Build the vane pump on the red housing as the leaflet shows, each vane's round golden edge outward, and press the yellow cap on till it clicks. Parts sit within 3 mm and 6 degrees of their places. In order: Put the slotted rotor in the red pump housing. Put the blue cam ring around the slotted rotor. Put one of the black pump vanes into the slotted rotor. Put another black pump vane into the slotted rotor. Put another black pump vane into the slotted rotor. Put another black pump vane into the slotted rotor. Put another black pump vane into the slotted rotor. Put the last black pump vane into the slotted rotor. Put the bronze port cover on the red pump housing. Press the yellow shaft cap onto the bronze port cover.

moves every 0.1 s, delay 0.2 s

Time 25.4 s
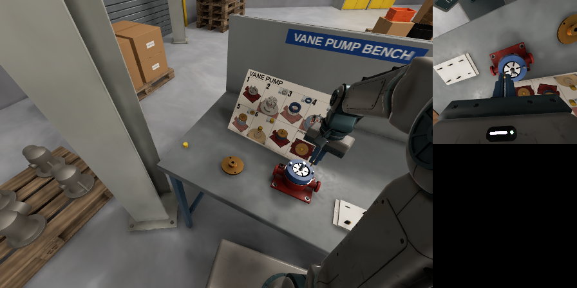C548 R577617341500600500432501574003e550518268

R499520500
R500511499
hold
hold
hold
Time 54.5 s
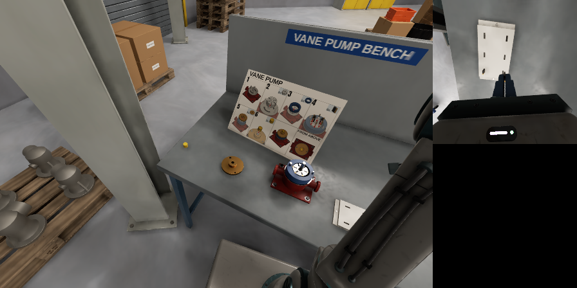C548 R635632313500600500525500597003e568525283

R452482534500481501500
R453482534500480500500
R453482535500480500500
R452485535500480501500
R452489535500481501500
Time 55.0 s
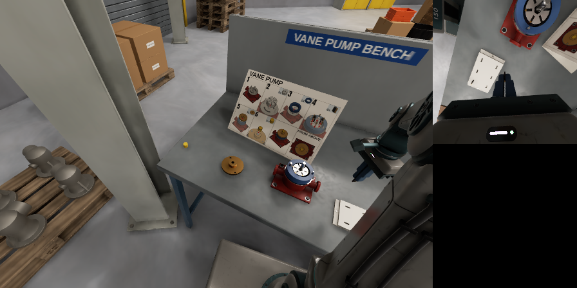C548 R610621331501600500488500599003e557520275

R453495535500481500500
R456501532500482500500
R471514521500487501500
R487525510501492501500
R497526503
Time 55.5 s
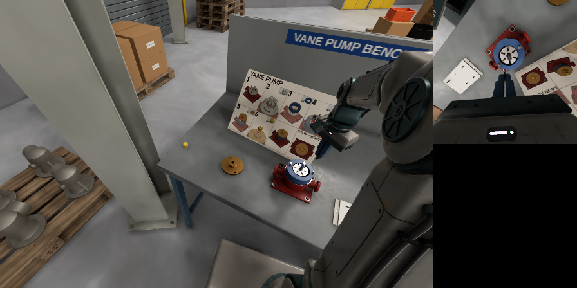C548 R585617349501600499454501589003e551520277

R500520500
R500510499500500500500
hold
R500500499
hold
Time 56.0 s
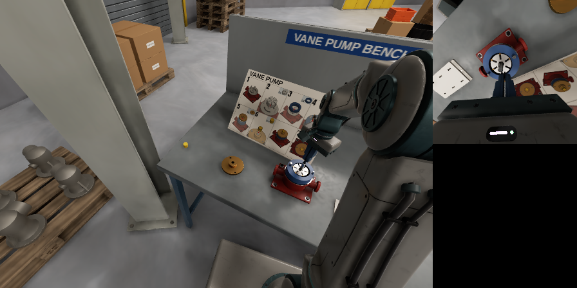C548 R581627351500600500448500585003e551522283

hold
R503505497500501500500
R504509495
R504510496
R502509498
R500508499
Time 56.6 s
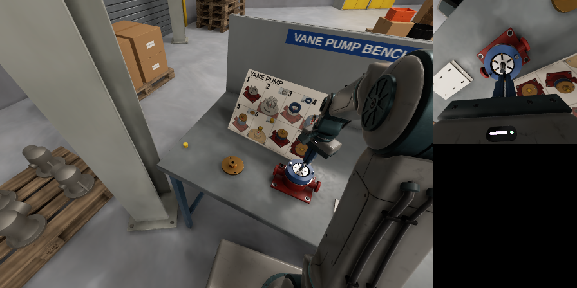C548 R582629350500600500448500586003e552523283

R500507500
R500510500
R500512500
R500508500
hold
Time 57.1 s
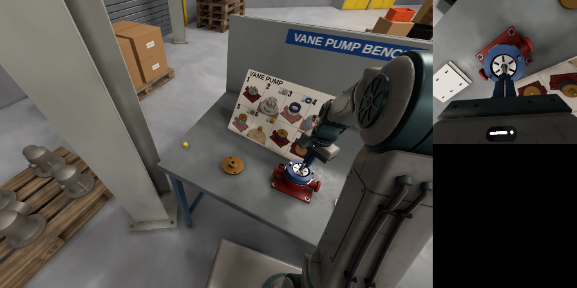C548 R582634350500600500448500586003e552524286

R500500499
hold
R501500500500500500514
R501500500500500500510
R500500500
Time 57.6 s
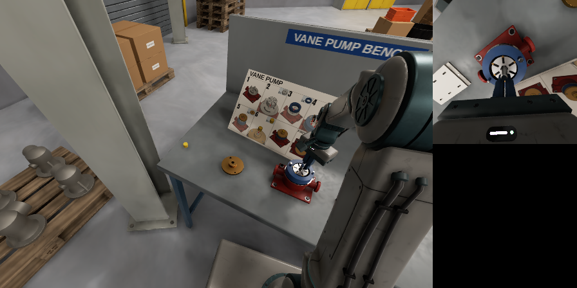C548 R582636350500600500448500586003e552524287

hold
R500498500
R500491500
R500482500500501500500
R501469499500502500500
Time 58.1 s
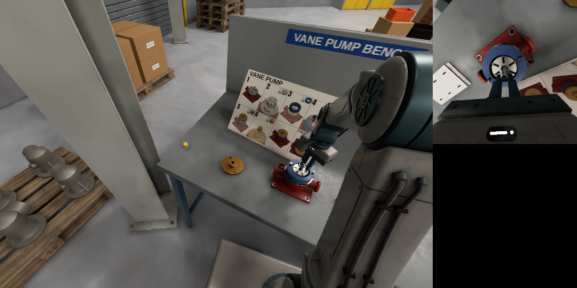C548 R582636350500600500448500586013e552524287

R505462495500505500500
R519471479500512500500
R534488464500518500503
R542502455499521500500
R543511453499522500500
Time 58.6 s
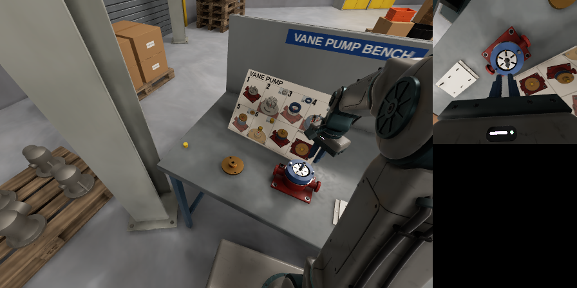C548 R586622346500600500456500590013e552520277

R542516454500522500500
R541519455500522500500
R541520454500522500500
R541520454499522499503
R541520455499522499500
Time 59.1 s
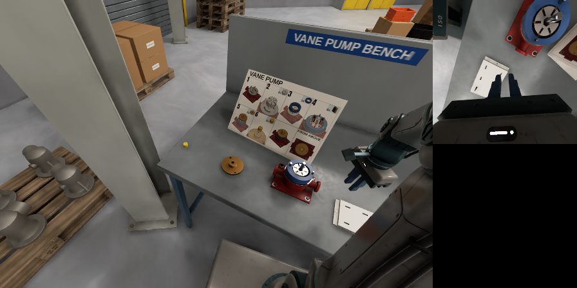C548 R608627322499600500496500600016e557519271

R540521456500521500500
R537524460500520500500
R532527465500519499500
R519526479500513499500
R507521492500507500500
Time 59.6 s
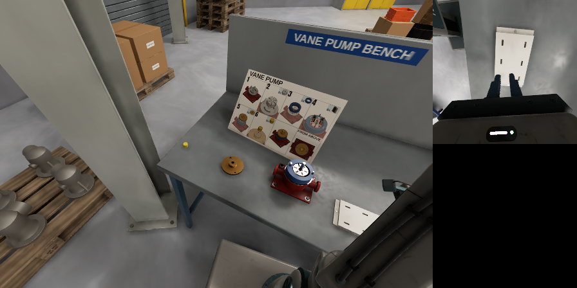C548 R630639298499600500535500594019e568523277

R501511499
hold
hold
hold
hold
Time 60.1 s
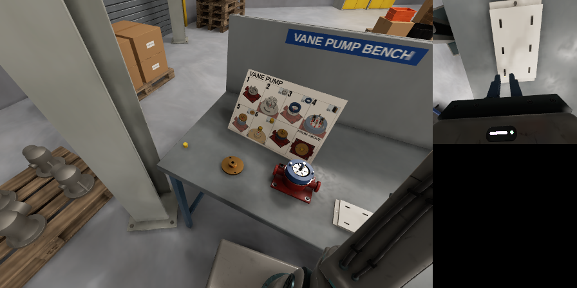C548 R635648292500600500547500588019e575526282

R500506500
R500511500
R500514500
R500512500500501500500
R499507500
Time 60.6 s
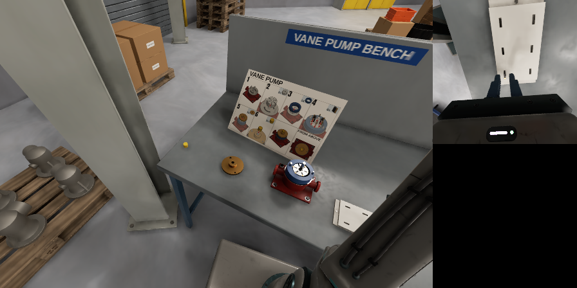C548 R635651293500600500547500588019e576527283

R499503500500500500481
hold
hold
hold
R500498500
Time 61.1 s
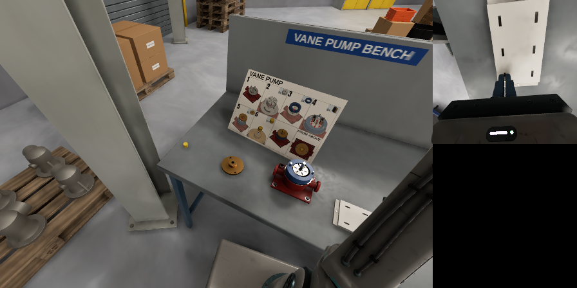C548 R635654293500600500547500588003e578529285

R500491500500499500500
R500481501500496500500
R497466504500485500500
R492455509500474500500
R480456520500466500500
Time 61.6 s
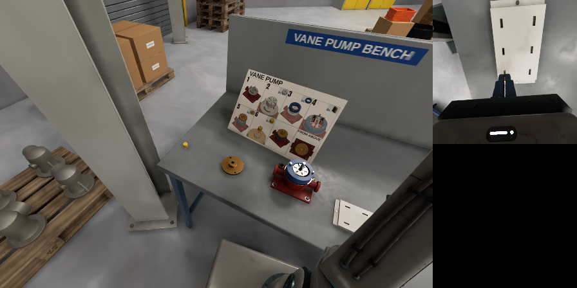C548 R635648293500600500543500590003e576527282

R468464532499463500500
R460473541499461500500
R457479544500461500500
R457482544500462501500
R457483544500462501500
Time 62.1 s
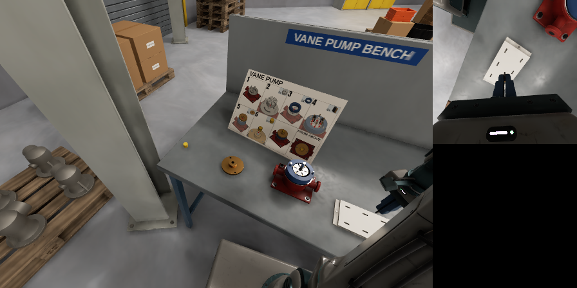C548 R620628308501600500478501598003e561519269

R456483545500462501500
R456483545500462501500
R456485546500462501500
R456489546501462501500
R456493545501462501500
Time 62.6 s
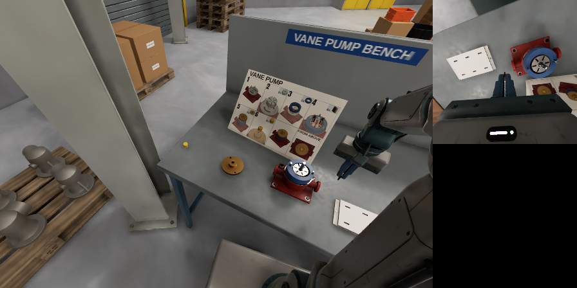C548 R596619332500600499420501559003e555518267

R458499542500464500500
R471513529500473500500
R485525515501483500500
R496527504501492501500
R500521500
